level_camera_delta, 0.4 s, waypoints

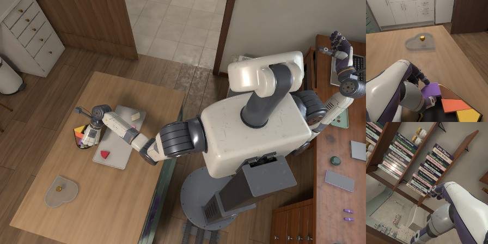R 610 696 722, -69 -9 72, 73 -3 69, 96, tips 15 -12 123, 21 106 124, 4 106 125, -13 107 122, -28 104 102. L -508 1124 441, -53 85 5, 11 1 99, 15, tips 15 -26 124, 15 -67 125, 7 -45 63, -10 -42 56, -22 -41 51. Base. Camera 1164, 1 90 45, 100 -1 0

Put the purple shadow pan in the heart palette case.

R500500500 L499502498500501499485t501489498i502510498m500500500r500500500l500500500 B500500500
